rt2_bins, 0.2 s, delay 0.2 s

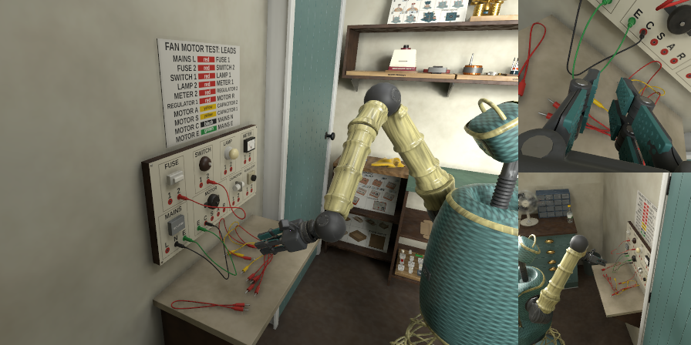R 729 91 953, 82 -26 -51, -10 -95 31, 24. Base. Camera 616 922 1500, 15 -93 -34, -99 -17 2

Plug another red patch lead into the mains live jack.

0 132 124 117 137 147 164 201 128 128 128
